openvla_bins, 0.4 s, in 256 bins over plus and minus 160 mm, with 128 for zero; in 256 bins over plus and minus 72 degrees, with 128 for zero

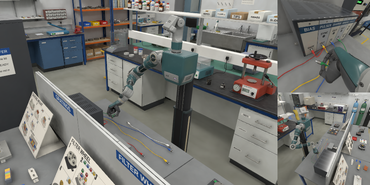R -197 190 1637, -4 100 1, -97 -5 24, 0, tips 18 35 106, 19 55 109, 7 46 62, -10 44 55, -22 42 50. Base. Camera 946, 1 -91 -42

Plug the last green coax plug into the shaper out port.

85 91 161 126 167 139 1 129 132 124 129 124 123 128 128 128 128 128 128 128 128 128 128 128 128
